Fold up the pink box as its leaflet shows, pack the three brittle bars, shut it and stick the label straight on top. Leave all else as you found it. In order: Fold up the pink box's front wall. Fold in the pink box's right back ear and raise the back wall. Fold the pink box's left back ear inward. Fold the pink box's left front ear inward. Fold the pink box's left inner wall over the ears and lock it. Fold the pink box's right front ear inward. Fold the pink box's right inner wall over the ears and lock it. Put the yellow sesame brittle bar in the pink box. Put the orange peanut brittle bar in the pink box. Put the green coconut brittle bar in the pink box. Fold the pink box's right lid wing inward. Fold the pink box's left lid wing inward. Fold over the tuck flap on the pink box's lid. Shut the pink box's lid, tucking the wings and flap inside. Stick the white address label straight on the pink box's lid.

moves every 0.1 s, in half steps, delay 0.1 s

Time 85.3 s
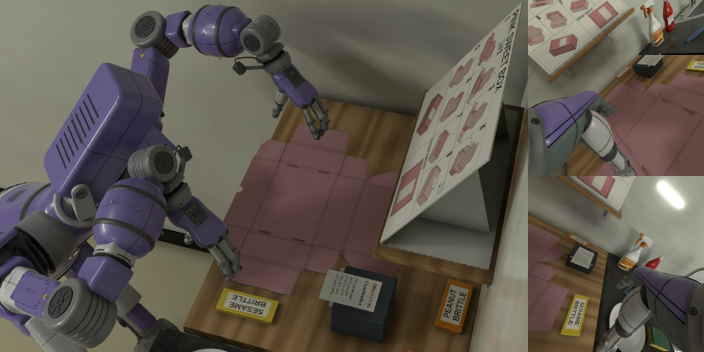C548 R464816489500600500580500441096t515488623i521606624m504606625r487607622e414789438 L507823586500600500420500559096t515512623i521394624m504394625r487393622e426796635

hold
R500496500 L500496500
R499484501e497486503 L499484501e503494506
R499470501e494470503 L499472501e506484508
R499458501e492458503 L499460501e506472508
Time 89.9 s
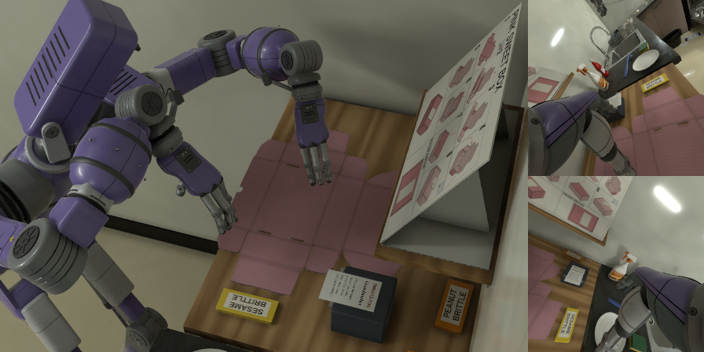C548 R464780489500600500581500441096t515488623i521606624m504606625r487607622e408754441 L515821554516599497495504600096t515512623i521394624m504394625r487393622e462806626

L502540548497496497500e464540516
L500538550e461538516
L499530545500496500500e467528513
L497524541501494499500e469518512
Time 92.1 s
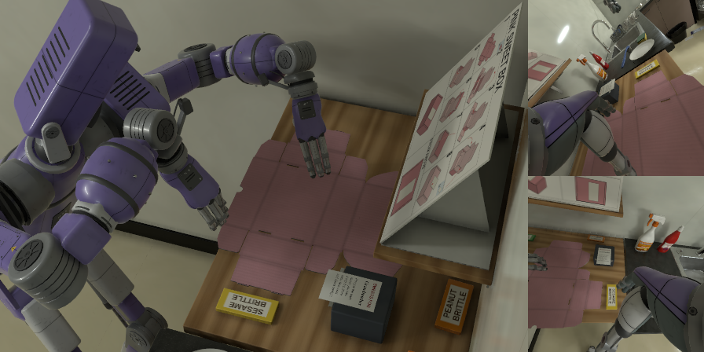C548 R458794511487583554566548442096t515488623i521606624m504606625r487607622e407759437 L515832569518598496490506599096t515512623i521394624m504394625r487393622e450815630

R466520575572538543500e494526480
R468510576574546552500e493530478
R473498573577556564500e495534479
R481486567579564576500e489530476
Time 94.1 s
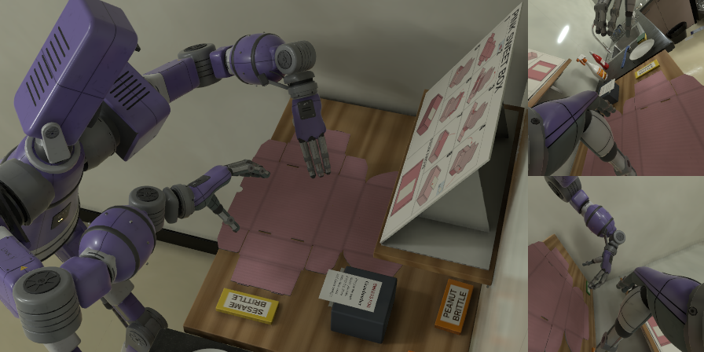C548 R480812516570572502550449570096t515488623i521606624m504606625r487607622e406771430 L514832569518598496490506599096t515512623i521394624m504394625r487393622e450815630

R490556431532576530500e515490516
R486548430529574522500e515486519
R479540429525572515500e515488519
R475530430520566508500e512490517
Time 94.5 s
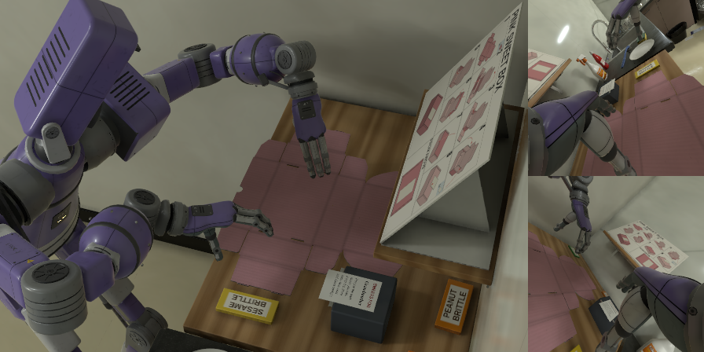C548 R477824501550586489586453520096t515488623i521606624m504606625r487607622e408769433 L515832569518598496490506599096t515512623i521394624m504394625r487393622e450816630

R472524433516562504500e512492517
R472516436513558498500e512492517
R471512440508554494500e512492514
R473504447504546493500e512496517
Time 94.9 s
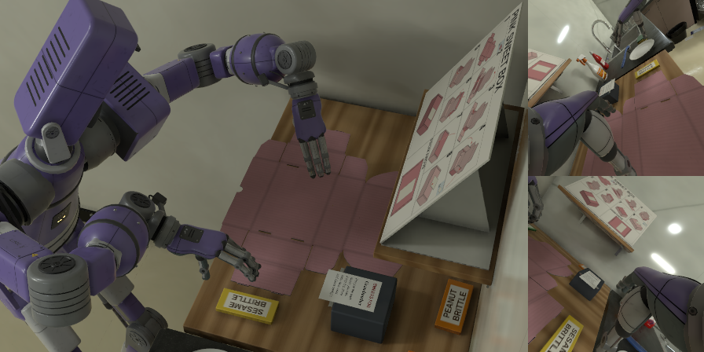C548 R470829485542588479584453472096t515488623i521606624m504606625r487607622e411767436 L515832569518598496490506599096t515512623i521394624m504394625r487393622e450815630

R474500451503540491500e509496514
R476496458501534490500e508496512
R477496465498530490500e509494511
R482496472497524492500e509498511
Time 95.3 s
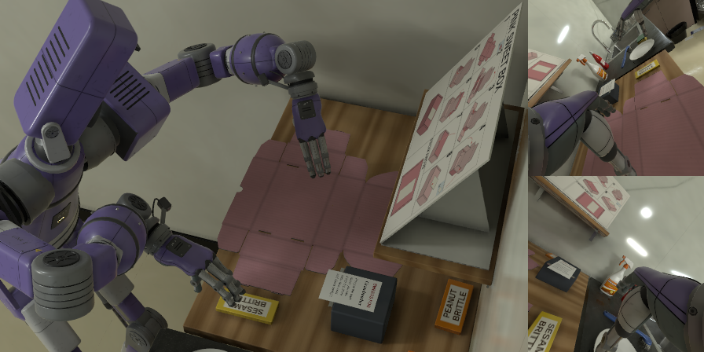C548 R465829476541586469571449451096t515488623i521606624m504606625r487607622e412767438 L514832569518598496490506599096t515512623i521394624m504394625r487393622e450815630

R486494479498518493500e504498504
R490496485500512494500e501498501
R494498492
hold
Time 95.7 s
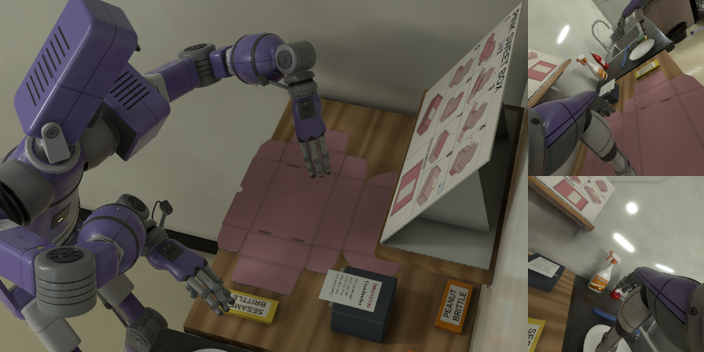C548 R463828472541584465564446445096t515488623i521606624m504606625r487607622e412766438 L515832569518598496490506599096t515512623i521394624m504394625r487393622e450815630

hold
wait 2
L501500496500502500500 B500500502
L503500491 B499500503
L504500487500502500500 B499500505
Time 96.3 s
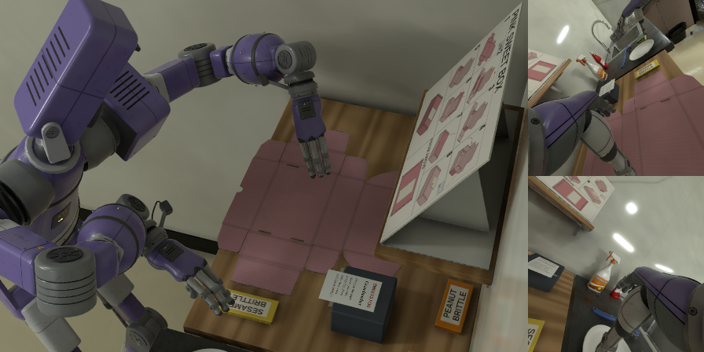C548 R463828473541584465564446446096t515488623i521606624m504606625r487607622e413766439 L515832569518598496490505599096t515512623i521394624m504394625r487393622e450815631

L504500484500502500500 B499500507
L505498480500504500500 B499501509
L506500479500504500500 B498501510
L508500474500504500500 B498500511
